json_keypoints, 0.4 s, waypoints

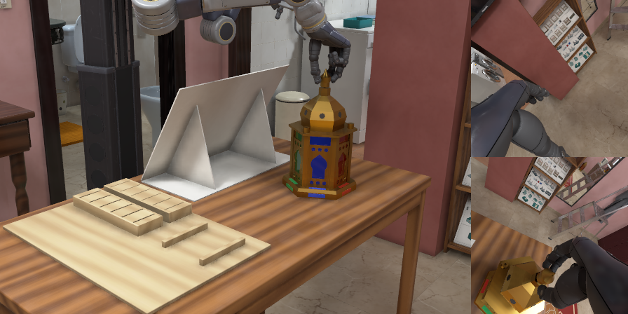R 588 -71 281, 0 -1 -100, 46 89 -1, 27, tips 15 26 125, 23 68 126, 7 68 125, -10 40 65, -22 39 60. L 244 549 355, 0 0 -100, -50 -86 0, 96, tips 15 12 123, 21 -106 124, 4 -106 125, -13 -107 122, -28 -104 102. Base. Camera 1036 -1378 553, -44 84 -33, 88 47 1
{"right": {"points": [588.4, -69.2, 400.6, 577.6, -91.3, 280.8, 599.0, -49.9, 280.3], "thumb": [14.8, 26.2, 124.7], "index": [23.5, 68.1, 125.8], "middle": [6.7, 67.5, 125.3], "ring": [-9.7, 40.2, 65.4], "little": [-21.6, 38.9, 59.5]}, "left": {"points": [244.0, 548.7, 474.7, 214.5, 498.5, 354.8, 272.9, 598.7, 354.6], "thumb": [15.1, 12.0, 123.1], "index": [21.1, -105.7, 124.2], "middle": [4.0, -106.2, 125.3], "ring": [-12.5, -106.9, 121.5], "little": [-28.1, -104.4, 102.2]}, "base": [0.0, 0.0, 0.000]}

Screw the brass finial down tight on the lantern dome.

{"right": {"points": [588.8, -69.6, 400.5, 594.9, -92.9, 280.7, 583.1, -48.2, 280.3], "thumb": [14.7, 25.9, 124.7], "index": [23.5, 67.9, 125.8], "middle": [5.8, 67.7, 125.3], "ring": [-9.7, 40.2, 65.6], "little": [-21.0, 38.9, 59.5]}, "left": {"points": [244.0, 548.8, 474.7, 214.5, 498.5, 354.8, 272.9, 598.7, 354.5]}}
